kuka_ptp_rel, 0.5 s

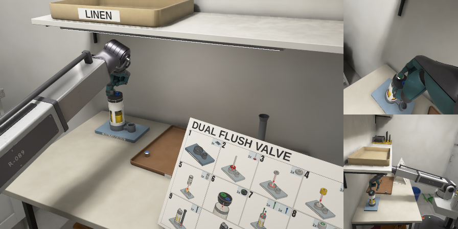R joints -22 104 195 29 -71 -15, 690 389 193, -17 27 -95, 75 66 5, 18, tips 15 22 122, 16 73 122, 6 36 86, -8 31 77, -18 32 69. Torso joints 508. Base. Camera 119 -657 661, 57 69 -44, 76 -65 -1

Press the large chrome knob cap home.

PTP_REL {A1 3.23, A2 2.15, A3 -14.5, A4 1.16, A5 -2.21, A6 1.32}
GRIP(14.5)
SET_thumb({thumb_x 0.2, thumb_y 3.2, thumb_z -1.0})
SET_index({index_x 2.0, index_y 1.7, index_z 0.2})
SET_middle({middle_x 0.3, middle_y -0.4, middle_z 1.1})
SET_ring({ring_x 0.0, ring_y 0.0, ring_z 1.4})
SET_little({little_x -0.4, little_y 0.4, little_z 1.8})
